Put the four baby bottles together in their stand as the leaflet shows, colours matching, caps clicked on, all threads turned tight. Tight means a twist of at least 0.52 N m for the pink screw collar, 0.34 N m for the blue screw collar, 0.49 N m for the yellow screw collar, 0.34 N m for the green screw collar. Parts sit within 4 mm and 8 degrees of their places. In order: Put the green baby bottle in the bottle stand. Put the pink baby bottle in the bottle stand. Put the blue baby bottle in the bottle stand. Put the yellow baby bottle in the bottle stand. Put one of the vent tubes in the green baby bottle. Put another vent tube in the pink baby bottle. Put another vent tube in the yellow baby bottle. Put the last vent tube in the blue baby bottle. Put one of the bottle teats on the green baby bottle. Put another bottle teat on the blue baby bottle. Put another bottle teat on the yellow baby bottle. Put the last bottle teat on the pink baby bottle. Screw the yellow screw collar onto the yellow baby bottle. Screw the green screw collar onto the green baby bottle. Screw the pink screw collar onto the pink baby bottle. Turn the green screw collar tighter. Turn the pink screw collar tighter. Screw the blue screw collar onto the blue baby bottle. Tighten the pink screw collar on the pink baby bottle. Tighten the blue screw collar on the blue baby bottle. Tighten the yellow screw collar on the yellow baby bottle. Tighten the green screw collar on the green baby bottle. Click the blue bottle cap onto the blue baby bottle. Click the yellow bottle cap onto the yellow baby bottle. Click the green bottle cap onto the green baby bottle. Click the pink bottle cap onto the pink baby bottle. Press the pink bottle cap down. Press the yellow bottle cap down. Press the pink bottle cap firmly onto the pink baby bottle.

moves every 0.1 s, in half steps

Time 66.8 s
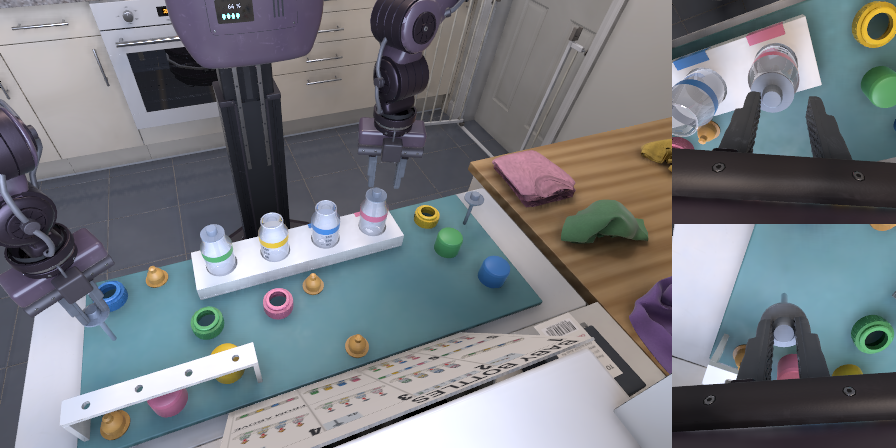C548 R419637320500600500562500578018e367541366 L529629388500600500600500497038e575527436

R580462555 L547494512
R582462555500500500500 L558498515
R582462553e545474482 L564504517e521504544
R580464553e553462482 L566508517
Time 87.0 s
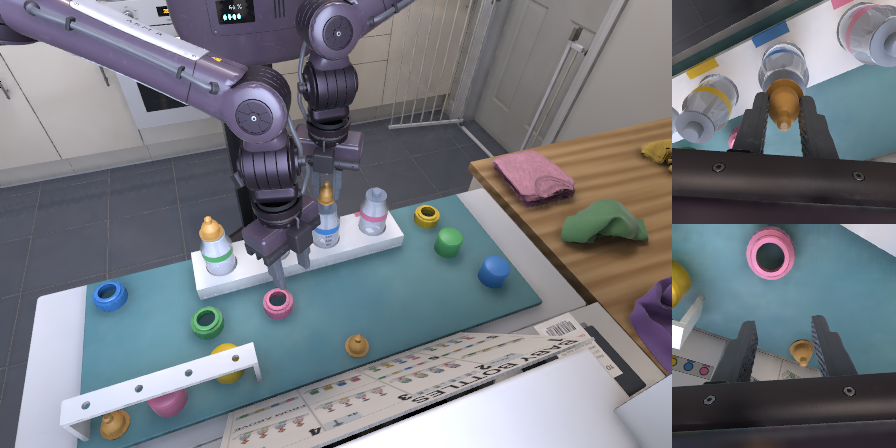C548 R491638337510599491562500578045e417539355 L501628378500600500599500485024e558530415

R584532454493500490500e578534510
R582532455492500491500
R576532460492500491500
R556532471494500492500
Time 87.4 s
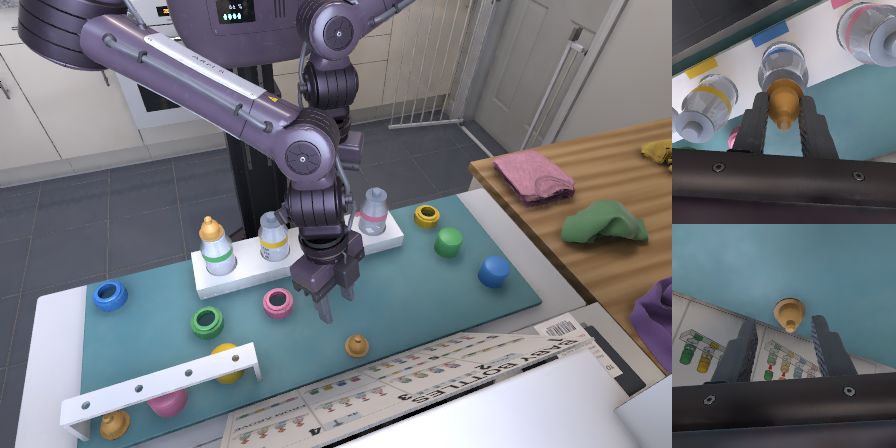C548 R510646327516598487562500578045e433547358 L501629378500600500599500485024e558530415

R532528482495500494500
R513522491
R506516495497500497500
hold
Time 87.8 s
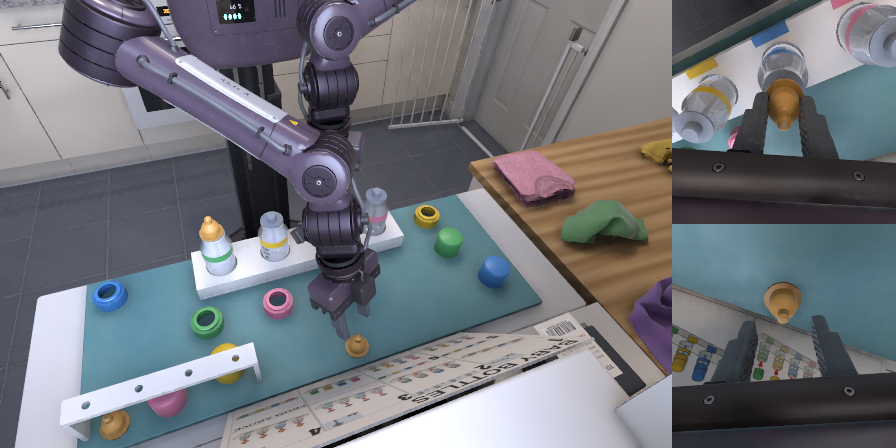C548 R515651325519597485562500579045e438552360 L501628378500600500599500485024e558530415

R498502499
hold
hold
hold
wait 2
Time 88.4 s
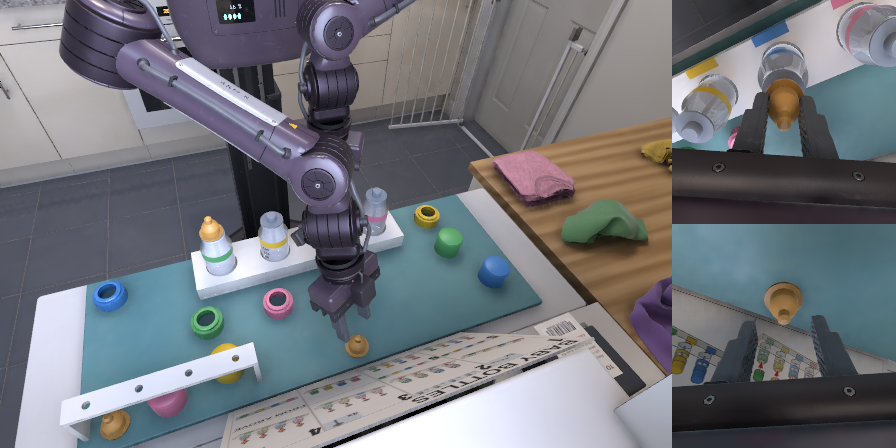C548 R515652324519597484562500578045e438552360 L501628378500600500599500485024e558530415

R495496503 L496500501
hold
R496498501
hold
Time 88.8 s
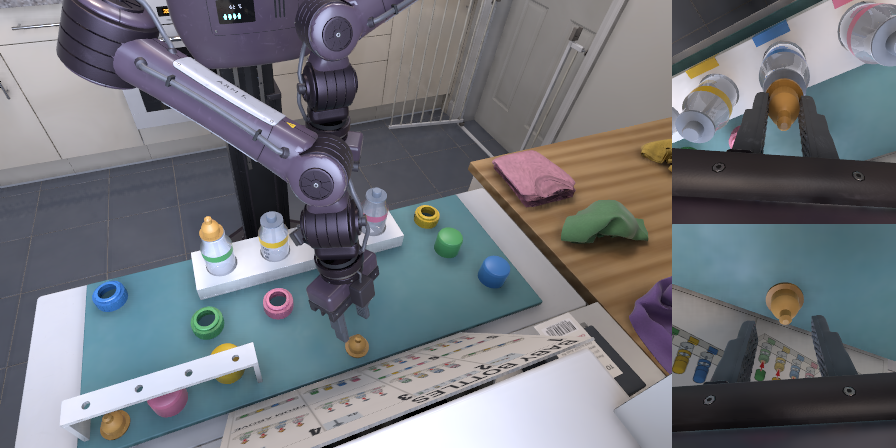C548 R515652324519597484562500578045e438552360 L501629377500600500599500486024e558530414

hold
R501508502 L499500504500500500496
R504518501 L499504504500500500509
R504530499 L499508502
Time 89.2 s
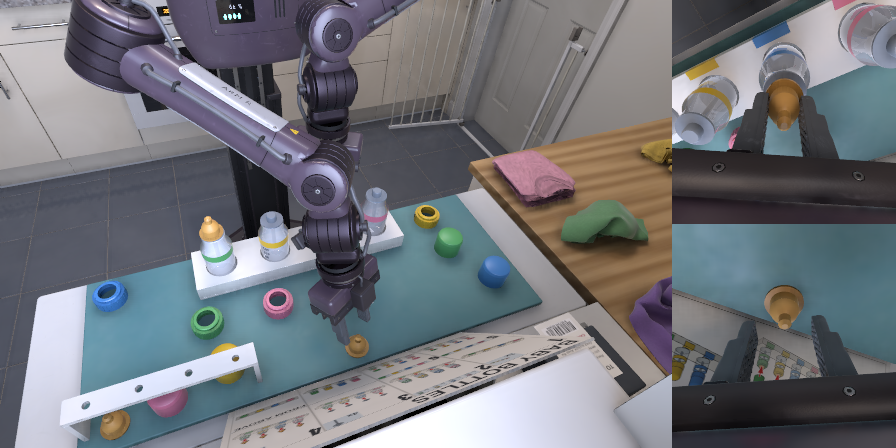C548 R516655324519597485562500578045e439554361 L501629378500600500599500486024e558530414

R506538495 L500512500
R506540495 L498514501
R506534495 L497514503
R502524499 L499514502
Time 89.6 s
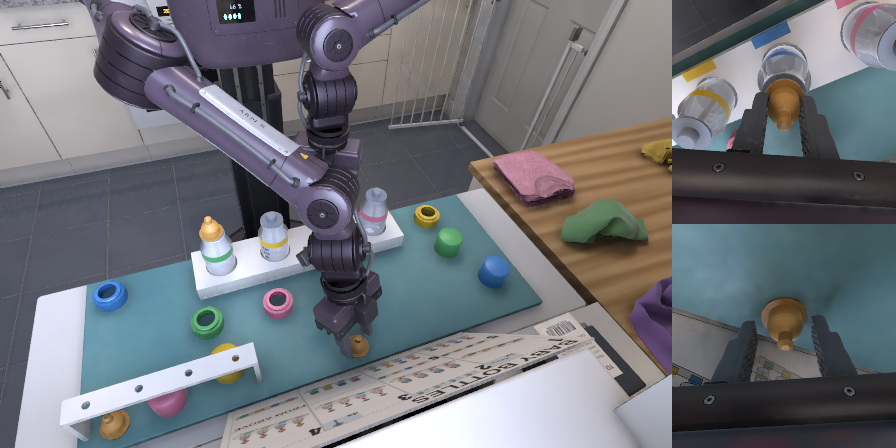C548 R517663322519597485562500578045e443560364 L501632377500600500599500486025e558532414

R501514502 L499516504
L499514504
R498500499 L499514504
L498506499500500500509
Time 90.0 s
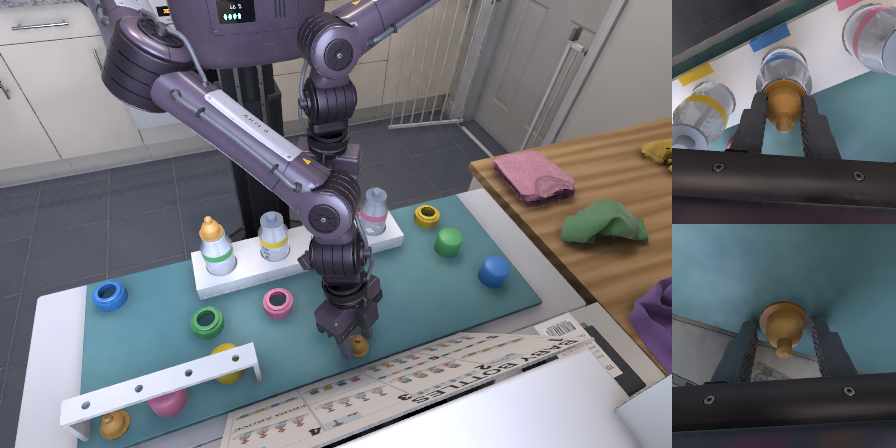C548 R518665322519597485562500578045e445562365 L501635378500600500599500486027e558533413

L498498501498500499509
hold
L498496501500500500509
hold
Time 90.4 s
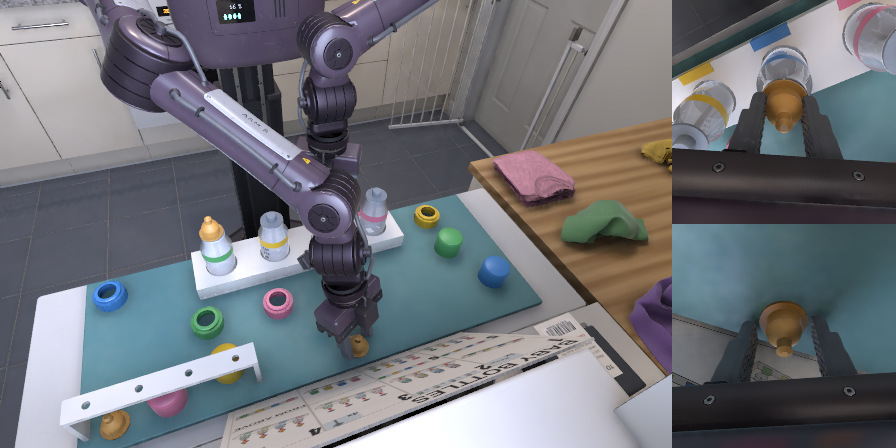C548 R518664322519597484562500578045e444562364 L501634378500600500599500486029e558533413

L499500502500500500509
L499500502
hold
hold
R497498503500500500497 L498498501500500500510
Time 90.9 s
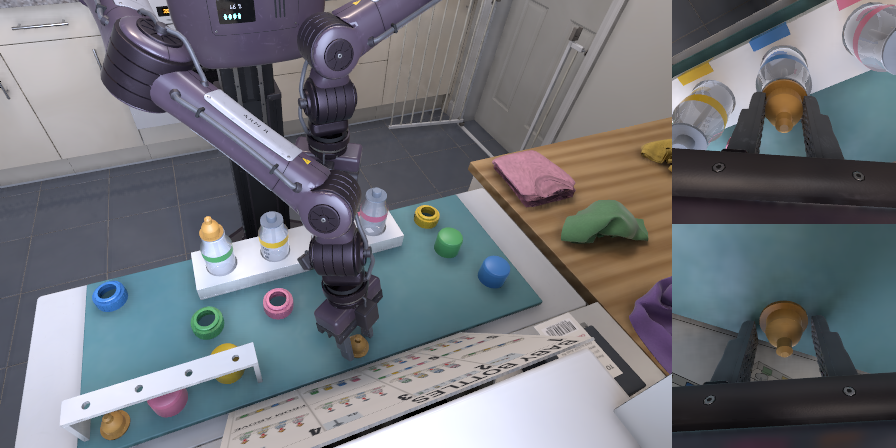C548 R518664322519597484562500578045e444562364 L501634378500600500599500486029e558533413

hold
hold
R497498503500500500497
hold
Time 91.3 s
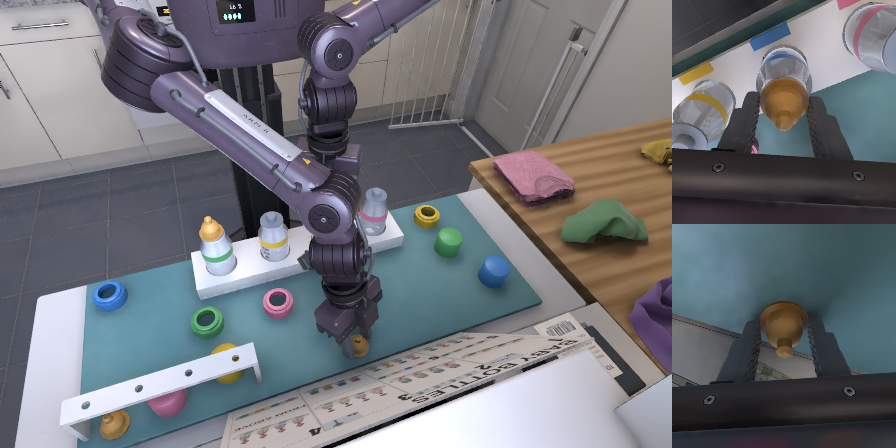C548 R518665323519597485562500578039e444562364 L501634377500600500599500486039e558533413

R498498501500500500497
hold
R497498503500500500497
hold
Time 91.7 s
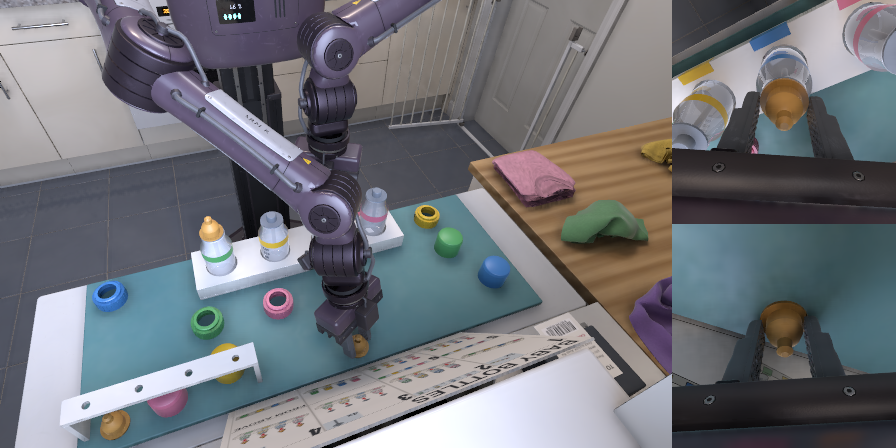C548 R518665322519597485562500578033e445562365 L501634377500600500599500486039e558533413

R498498501500500500497
hold
R497498503500500500497
hold
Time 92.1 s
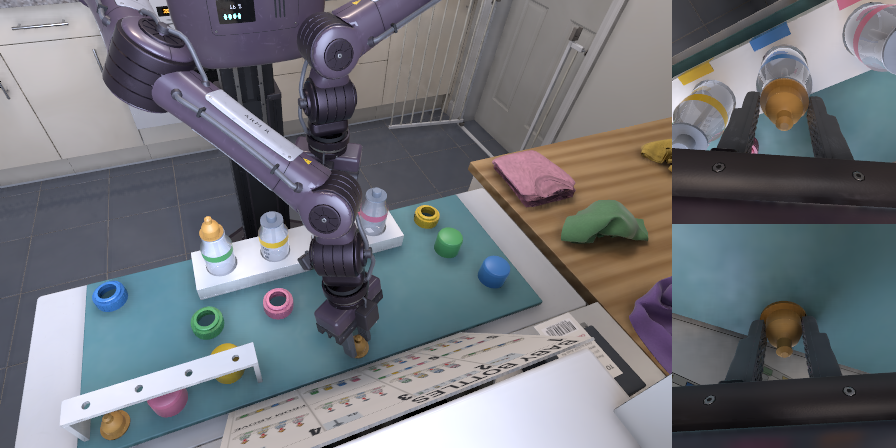C548 R518664322519597485562500578029e445562365 L501634377500600500599500486039e558533413

hold
R497496503 L499496502
R494484507500500500497e499486498 L499484502
R490472512 L499472502
R482460518 L503458505e501474511
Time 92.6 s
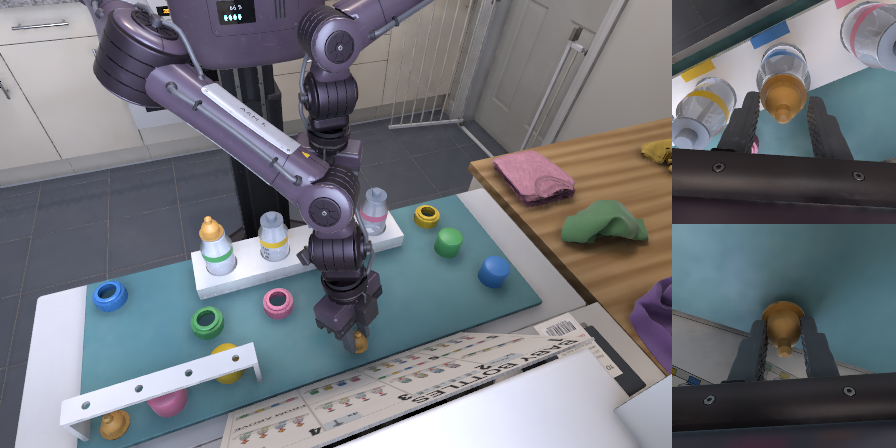C548 R517662323519597485562500578027e443559363 L501631377500600500599500486039e558532414

R473456530 L508452507
R458450544500500500497 L519456508
R448446558 L533466510
R442444562e433454480 L554474514
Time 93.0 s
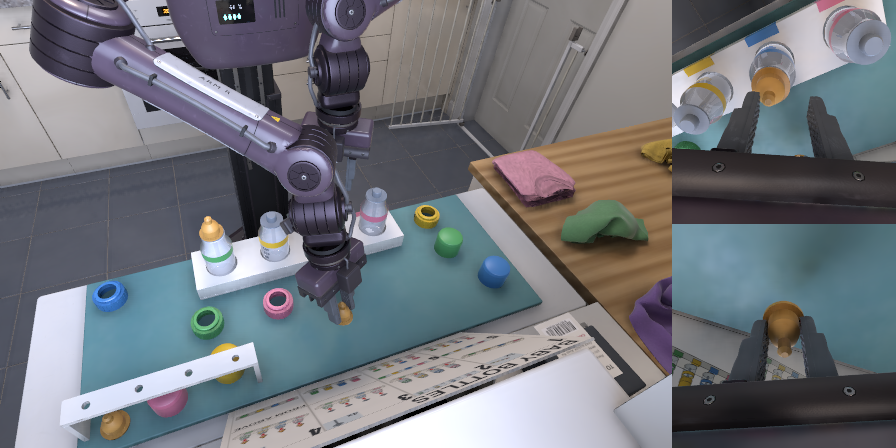C548 R509651332519597484562500578026e430549357 L506622379500600500599500485039e562526420

R442444564500500500500e433454487 L572480519
R443444567e436458492 L581482522
R443444567500500500497 L585482523
R444444565 L586480521
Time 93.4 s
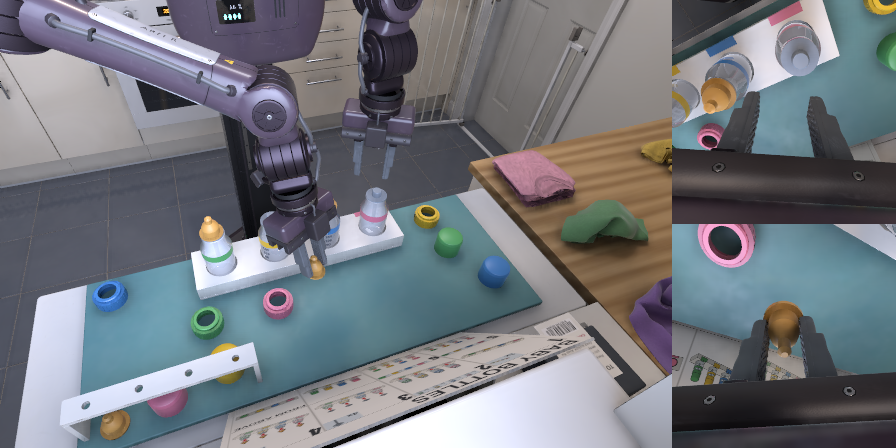C548 R496639346520597484562500578025e415540355 L523618383499600500599501486039e572525433

R442446564 L583482522e532498561
R442448564 L583482522
R442454564e456472508 L582482520
R450468556e464478508 L572488519
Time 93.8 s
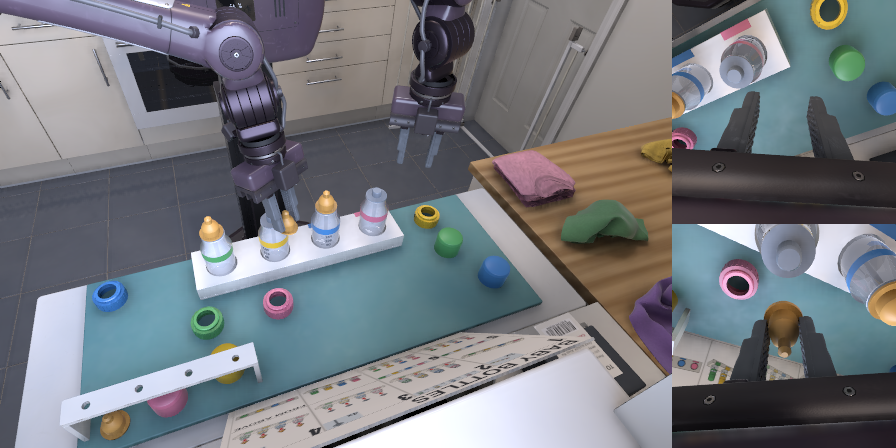C548 R484627360520597484562500578024e403533356 L542614387499600500599501485039e580526448

R460486545 L558496515
R473500530 L537506509
R485508514 L518510503
R491512508 L508510502
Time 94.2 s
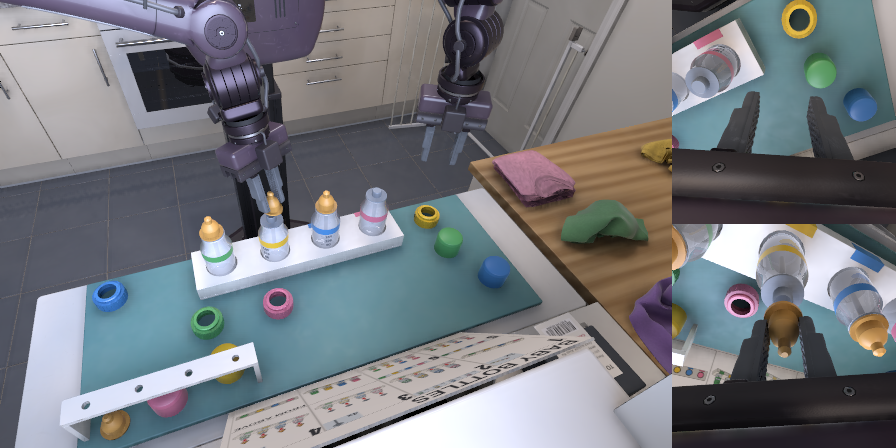C548 R478626367520597484562500578024e399532357 L552615389499600500599501485039e582528454

R492510506 L503508503
R494506505
hold
hold
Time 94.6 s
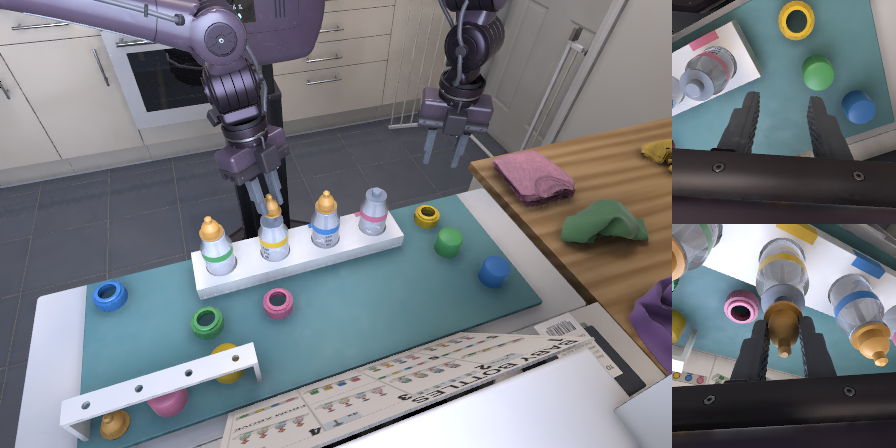C548 R477628368520597484562500578024e399533356 L552616390500600500599500486039e582529455

hold
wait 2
R498500501500500500496
R498504501500500500509
R498508501
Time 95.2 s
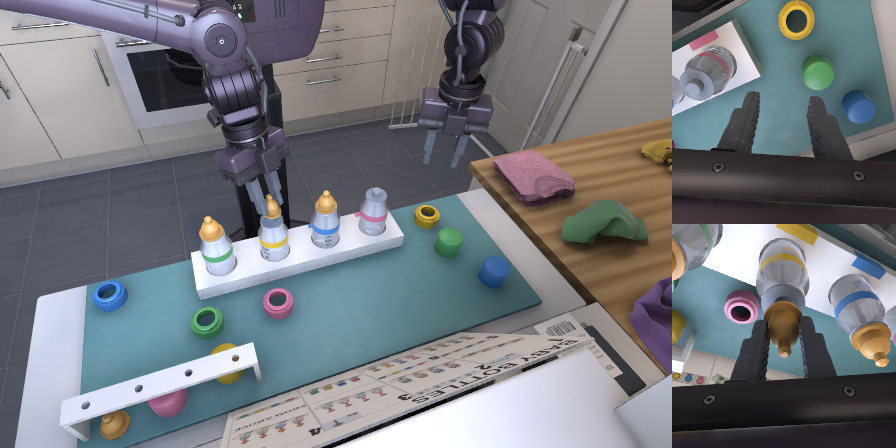C548 R477628368519597484562500578024e399533356 L552616390500600500599500486039e582529454

R498510501
R497514503
R497516503
R498514501
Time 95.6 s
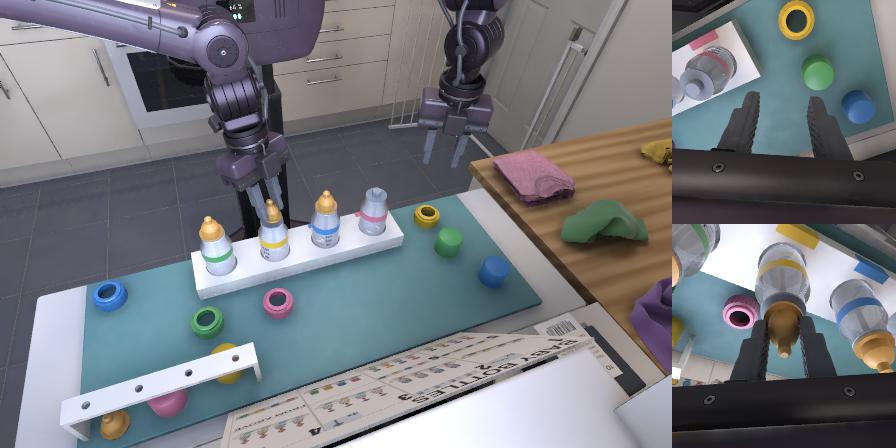C548 R477631368520597484562500578025e400535356 L552616390500600500599500486039e582529454

R498514501
R498514501
R496514501502500501509
hold
